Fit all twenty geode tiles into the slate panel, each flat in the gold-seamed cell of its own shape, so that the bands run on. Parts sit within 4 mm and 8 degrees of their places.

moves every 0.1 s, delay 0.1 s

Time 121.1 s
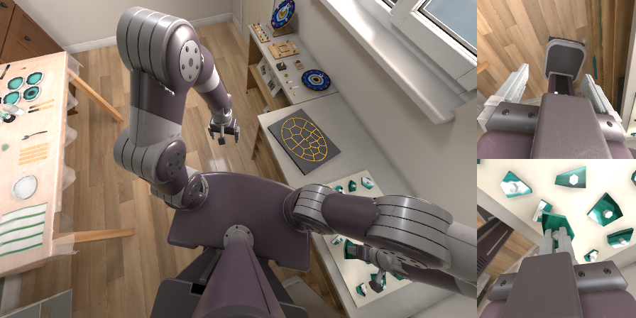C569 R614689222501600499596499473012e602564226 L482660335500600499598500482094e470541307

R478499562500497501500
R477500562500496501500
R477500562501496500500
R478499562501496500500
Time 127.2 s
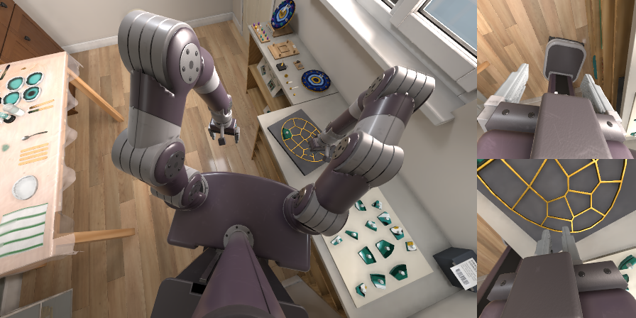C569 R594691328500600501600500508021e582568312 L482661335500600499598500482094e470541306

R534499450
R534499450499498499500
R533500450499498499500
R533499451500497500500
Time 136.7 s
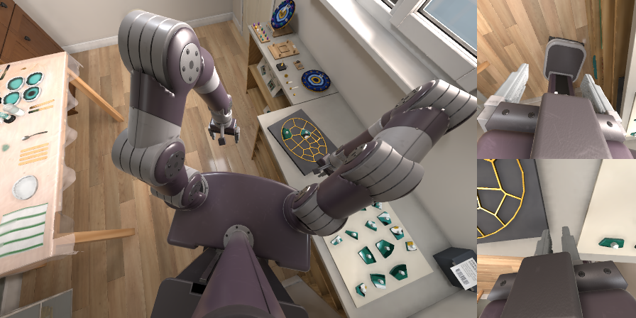C569 R597691302500600500557500418021e591565299 L482661335500600499598500482094e470541306

R501499439499498500500e526500458
R500500440499498500500e525503453
R500504444e524507450
R500508450499499500500e522512453
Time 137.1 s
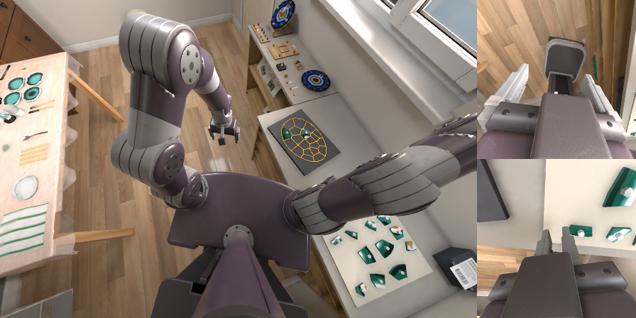C569 R597692277499600501559501419021e602565281 L482661335500600499598500482094e469542306

R499513463
R499514477499499499500
R500510490
R500503497
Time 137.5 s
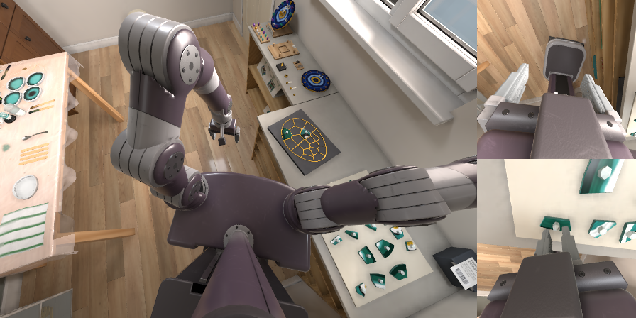C569 R597697264500600501560501420021e609570265 L482661335500600499598500482094e469542306

R499500500499500500500
hold
hold
R500502502
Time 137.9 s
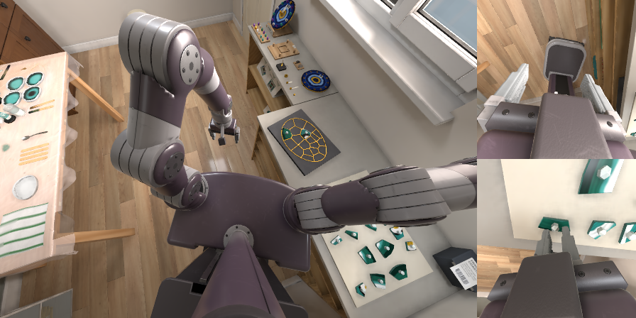C569 R597697263500600500560500420021e610572265 L482661335500600499598500482094e469542306

R501504504
R501507503
R500509501
R499510500
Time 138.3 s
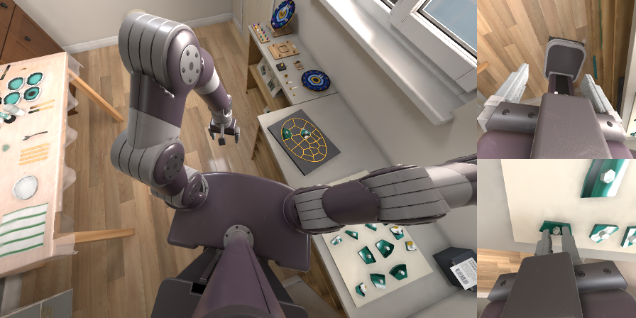C569 R598700264500600500560500420021e611574266 L482661335500600499598500482094e469542306

R499509500
R499505499
R499501499
hold
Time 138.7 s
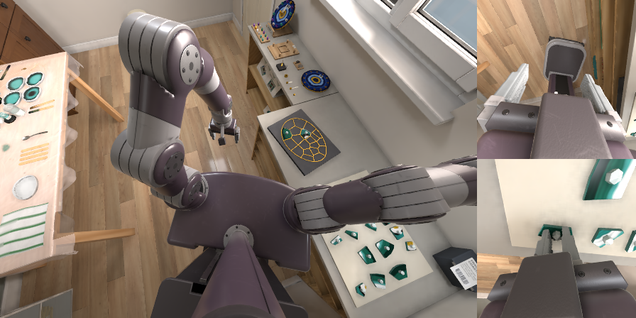C569 R598703264500600500560500420021e612578267 L482661335500600499598500482094e469542306

hold
R499499500500500500479
hold
hold
hold
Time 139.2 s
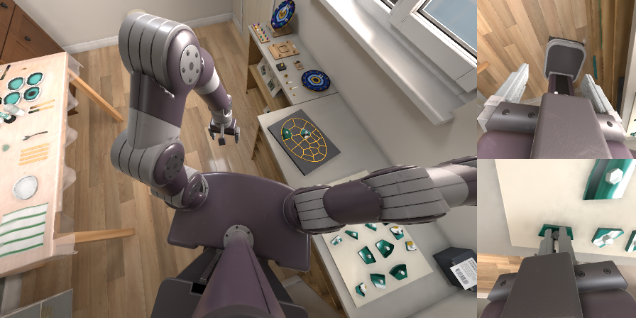C569 R598703264500600500560500420012e612578267 L482661335500600499598500482094e469542306

R499493500
R499482500
R499475503500498500500
R498475509500496500500
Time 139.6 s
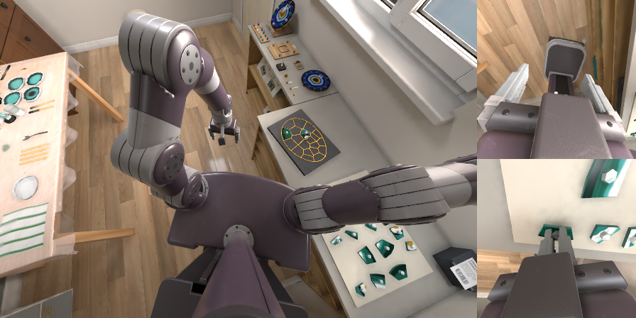C569 R598698265500600500560500420012e611574267 L482661335499600499598500482094e469542306

R498479522500491500500
R497485537500485500500
R496491548500480500500
R495496555501477500500
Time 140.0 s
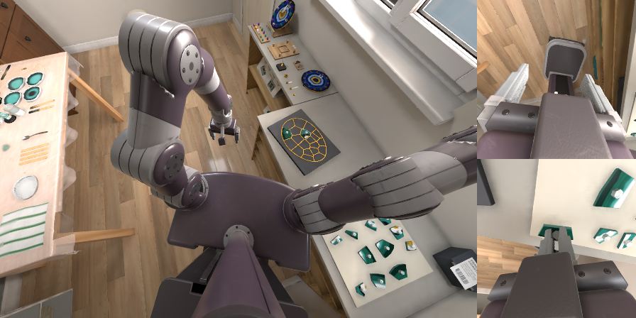C569 R597691276500600499572499431012e604565276 L482661335500600499598500482094e469542306

R496499559501475500500
R496500560501475501500
R495500559501475501500
R496500559501475500500e473505526 Le500500501
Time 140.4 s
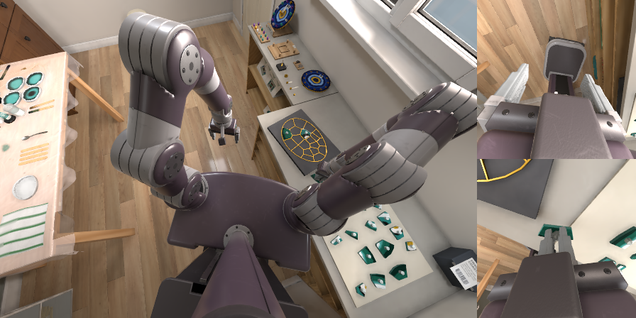C569 R595690301500600499592500460012e593564296 L482661335500600499598500482094e470542306

R496501557501476500500e477508524
R496503554501477500500e482511523 Le500500502
R496505544501481500500
R497508530501487500500
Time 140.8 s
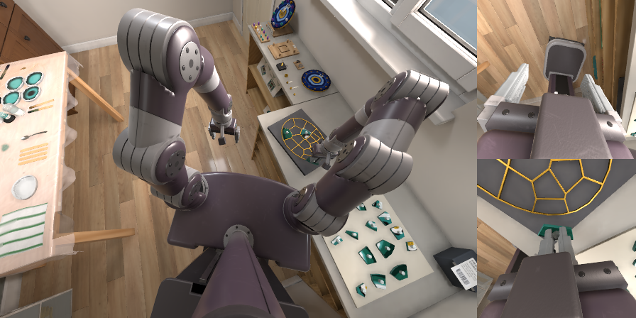C569 R593691324500600499600500492012e584566307 L483660335500600499598500482094e470541306

R498510516501493500500
R499511506
R500509501
hold
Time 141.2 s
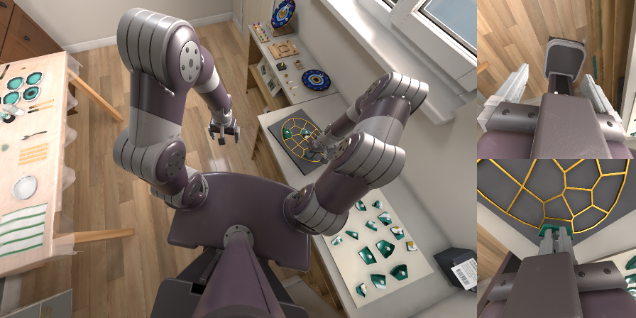C569 R593695330500600500600500501012e582571312 L482660335500600499598500482094e470541306

hold
hold
R500503499
R500507499500499500500
R500508499
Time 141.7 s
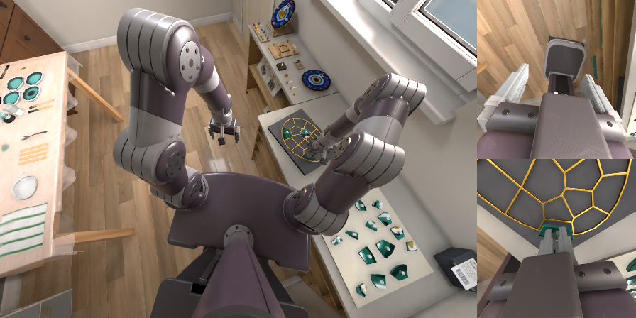C569 R593696330500600500600500501012e582573312 L483660335500600499598500482094e470541306

R500507500
R499505499
R499504499
hold
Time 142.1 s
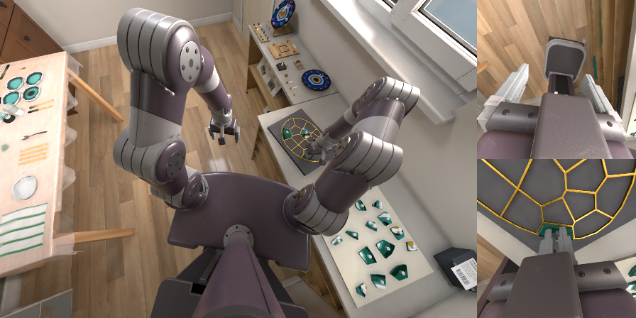C569 R593700330500600500600500502012e583576313 L482660335500600499598500482094e470541306

hold
hold
R500500500500500500510
R500500499500500500509
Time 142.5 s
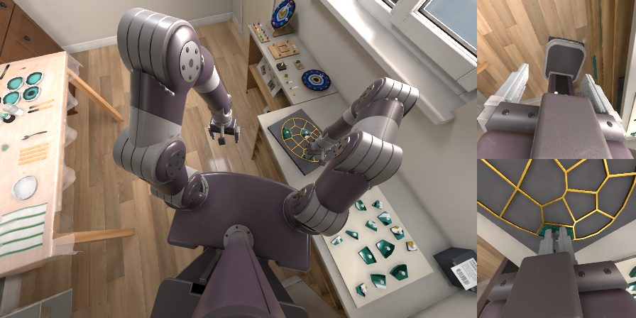C569 R593700330500600500600500502012e583576314 L483660335500600499598500482094e470541306

hold
hold
R499493500
R499482500
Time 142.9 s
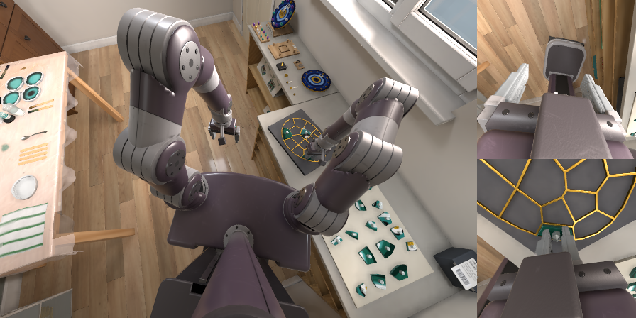C569 R593700330500600500600500502021e583576314 L482660335500600499598500482094e470541306

R501477496
R503480490
R508486478
R514491465500501500500
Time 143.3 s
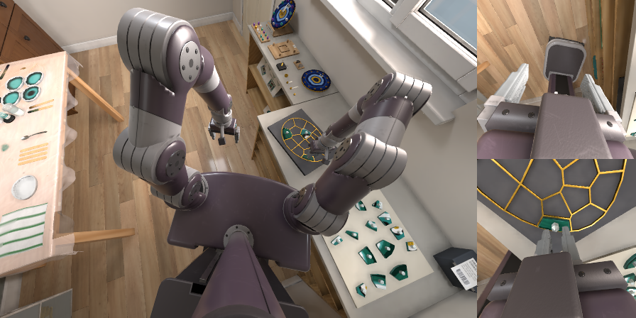C569 R594693328500600500600500502021e583570310 L483660335500600499598500482094e470541306

R519494454
R521497448
R522499445500500500500
R523499445
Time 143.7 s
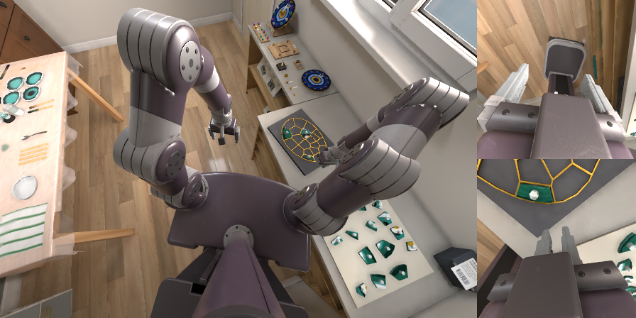C569 R601691311500600500600500501021e590565300 L482660335500600499598500482094e470541306

R523499444500501500500
R523499444e521500454 Le500500501
R524499444e514502450 Le500500501
R525499445
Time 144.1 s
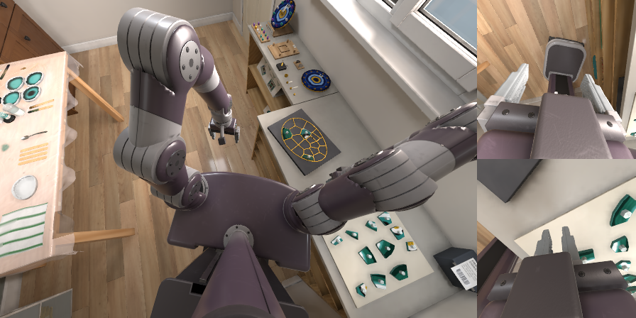C569 R610691288500600500600500500021e602565283 L482660335500600499598500482094e470541306

R523500447
R521504450500501500500
R518509459
R513513472
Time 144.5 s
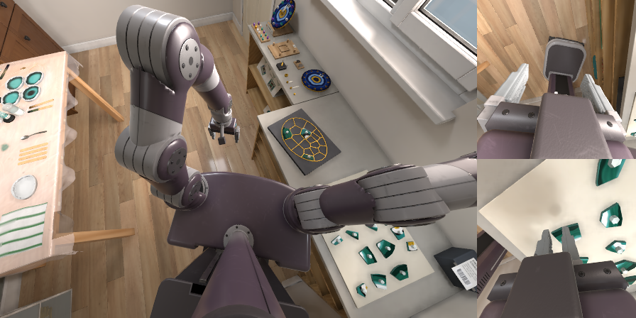C569 R620691266499600500600501500021e608565264 L482660335500600499598500482094e470540307

R507512484
hold
hold
hold
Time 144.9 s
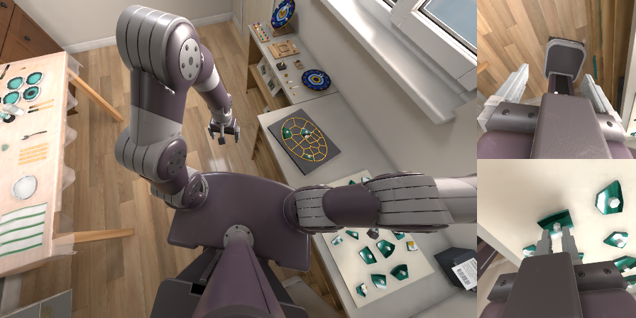C569 R623696258499600500600501500021e611570257 L482660335500600499598500482094e469540307

R500507501
R500514503500499500500
R500515503
R499510501
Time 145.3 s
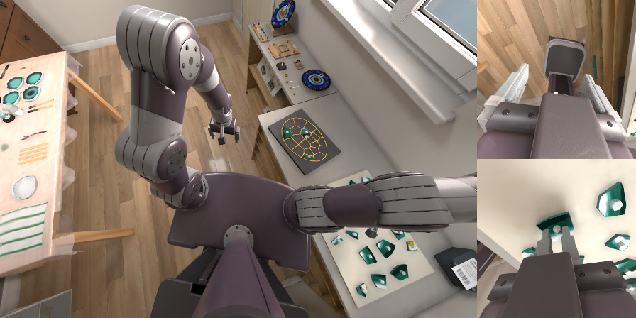C569 R624699258500600500600500500021e613573258 L482660335500600499598500482094e470540307

R499505500
hold
hold
hold
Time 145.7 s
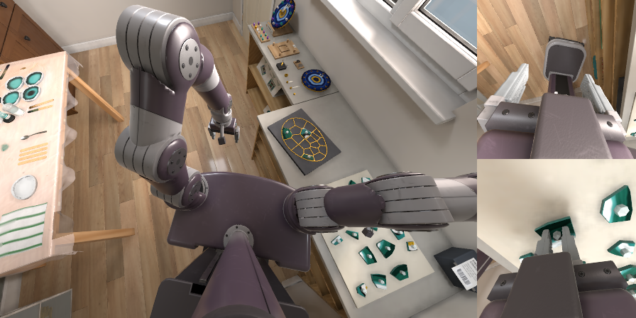C569 R624702259499600500600501500021e614576258 L482660335500600499598500482094e470540307

R500499500500500499479
hold
R499499500500500500500
hold
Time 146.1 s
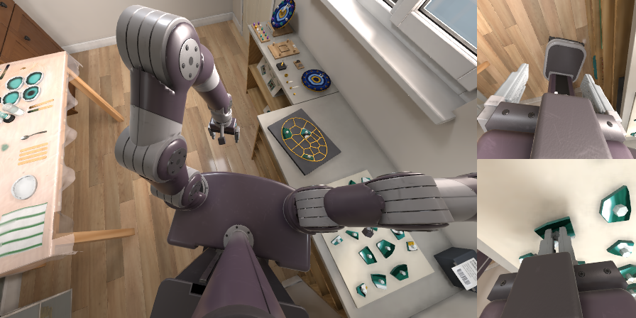C569 R624702259500600500600500500012e613576258 L482660335500600499598500482094e470540307

R499497499
R499487499
R499477501
R498474507500501500500e484478505 Le500500501
R496476515500504500500
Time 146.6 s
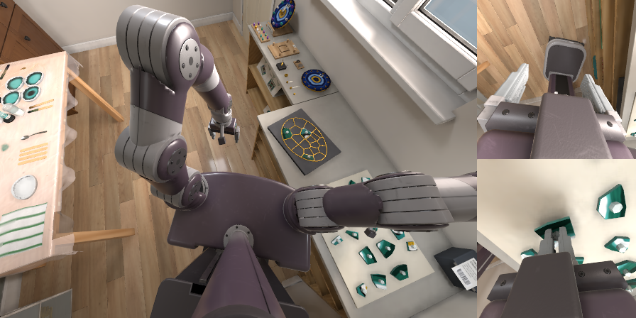C569 R624697259500600500600500500012e611571258 L482660335500600499598500482094e469540307

R494482530500508500500
R491488544500511501500
R490494554500513501500
R489498560500515500500 L499500500
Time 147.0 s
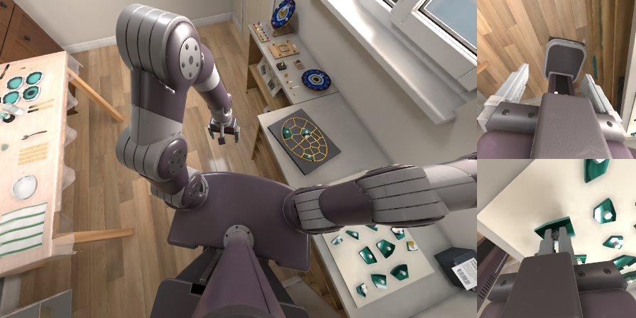C569 R622689271500600499600500490012e606565268 L482659335500600499598500482094e470540307

R488500562501516500500
R487500562501516500500
R487499562501516500500
R488499562501515500500
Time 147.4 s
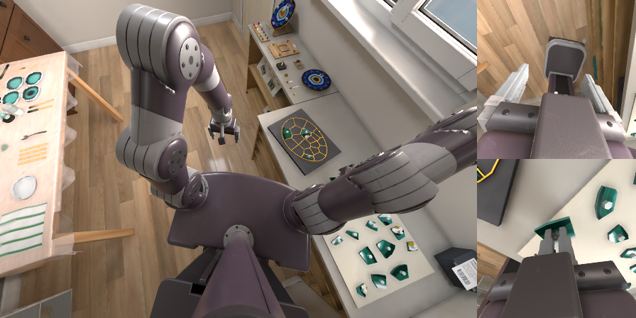C569 R617689296500600499595500468012e600565286 L482660335499600499598500482094e470540306

R488500562501515500500
R488500562501516500500
R488499562501516500500
R488499562501516500500
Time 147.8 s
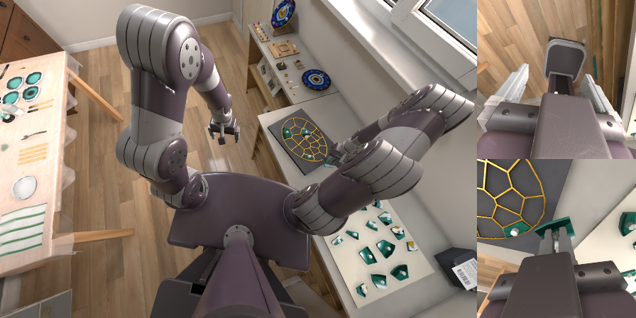C569 R613689321500600499586499448012e593569301 L482660335500600499598500482094e470540306

R488500562501516500500
R488500563501516500500
R489500563501515500500
R489500562501515500500
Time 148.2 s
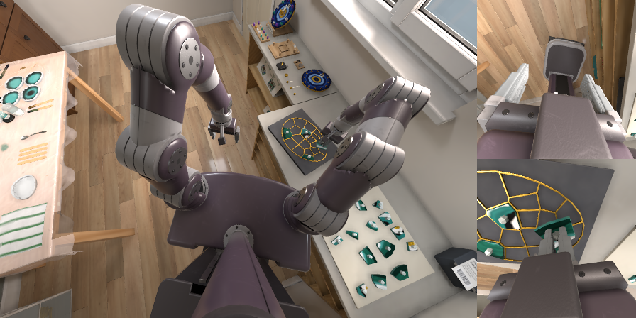C569 R608689347500600499571499430012e586575314 L482660335500600499598500482094e470540306

R489502558501515500500
R490505552502513499500
R492508538502510499500
R495509523501506500500
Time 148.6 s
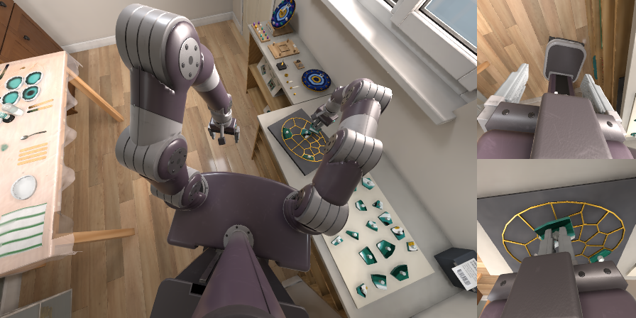C569 R604690371500600499556499417012e581588324 L482660335500600499598500482094e470540306

R498511511501503500500
R499511503
R499507499
R500502499
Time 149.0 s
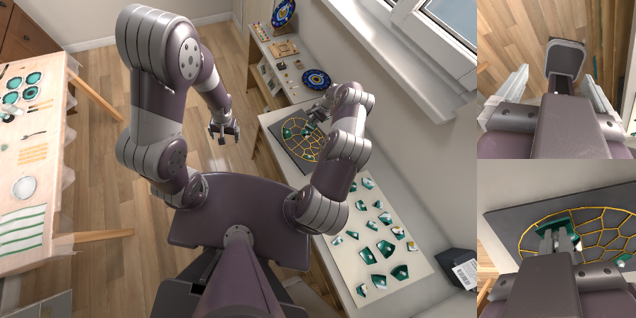C569 R603694378500600500551500414012e580596326 L482660335500600499598500482094e470540306

hold
hold
R500502499
R500506499
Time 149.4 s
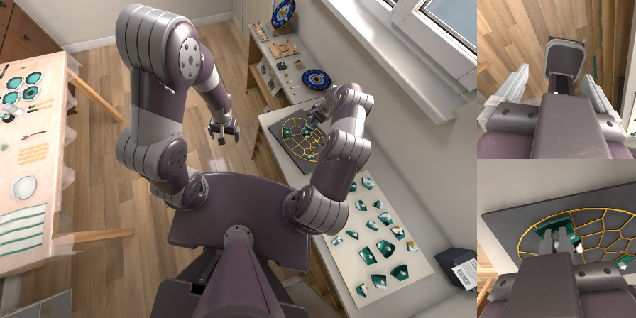C569 R603695378500600500551500414012e580597327 L482660335500600499598500482094e470540306

R500508499
R500507499
R500505500
R499504499
